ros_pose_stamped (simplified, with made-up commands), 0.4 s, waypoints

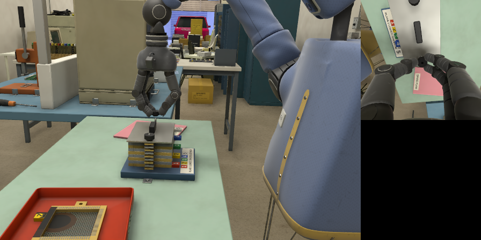R 517 -56 144, 0 -1 -100, 97 -23 0, 13, tips 0 -18 175, 15 17 177, -15 18 178. Base. Camera 455 829 379, -1 -96 -29, -100 0 3
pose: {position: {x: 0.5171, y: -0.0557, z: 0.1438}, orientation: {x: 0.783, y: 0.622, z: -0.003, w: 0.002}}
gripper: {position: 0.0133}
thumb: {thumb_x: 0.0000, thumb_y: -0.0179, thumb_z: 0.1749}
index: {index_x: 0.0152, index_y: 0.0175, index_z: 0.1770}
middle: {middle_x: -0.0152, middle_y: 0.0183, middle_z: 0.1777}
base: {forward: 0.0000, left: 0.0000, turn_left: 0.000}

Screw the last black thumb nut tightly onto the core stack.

pose: {position: {x: 0.5171, y: -0.0537, z: 0.1370}, orientation: {x: 0.783, y: 0.622, z: 0.005, w: 0.000}}
gripper: {position: 0.0005}
thumb: {thumb_x: 0.0000, thumb_y: -0.0104, thumb_z: 0.1722}
index: {index_x: 0.0152, index_y: 0.0116, index_z: 0.1751}
middle: {middle_x: -0.0152, middle_y: 0.0114, middle_z: 0.1750}
base: {forward: 0.0001, left: 0.0001, turn_left: 0.000}
